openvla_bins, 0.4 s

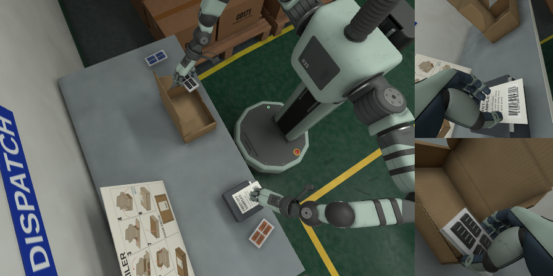R -88 -246 988, -2 31 95, -76 61 -22, 48, tips 13 8 104, 18 68 105, 4 68 106, -10 69 102. L 192 209 832, -12 28 95, 90 43 -2, 32, tips 12 -17 105, 18 -62 105, 3 -61 105, -10 -62 102. Base. Camera 977, 3 -31 -95

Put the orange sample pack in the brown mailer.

136 189 111 128 136 157 106 128 128 128 128 128 128 128 128 128 128 128 128 137 173 121 124 144 152 120 128 130 128 128 126 128 128 126 128 128 126 128 128 128 128
